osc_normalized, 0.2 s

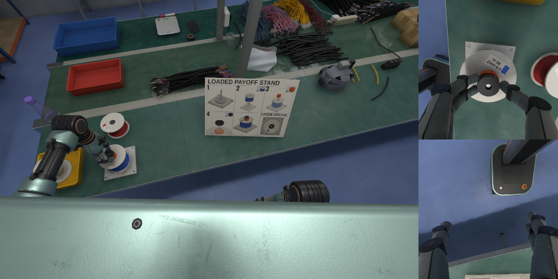R 197 -249 143, 0 0 -100, 0 100 0, 126, tips 0 -75 146, 12 74 147, -12 74 147. L 398 449 126, 0 0 -100, 95 30 0, 35, tips 0 28 145, 12 -23 147, -12 -24 146. Base. Camera 114 2 842, 45 1 -89, 2 -100 0

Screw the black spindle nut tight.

[0.000, 0.000, 0.000, 0.000, 0.000, 0.000, -1.00, 0.000, 0.000, 0.000, 0.000, 0.000, 0.000, 0.000, 0.000, 0.000, -0.003, -0.001, -0.001, 0.000, 0.001, 0.607, 0.36, 0.000, 0.015, 0.001, 0.000, -0.011, 0.001, 0.000, -0.015, 0.001, 0.000, 0.000, 0.000]
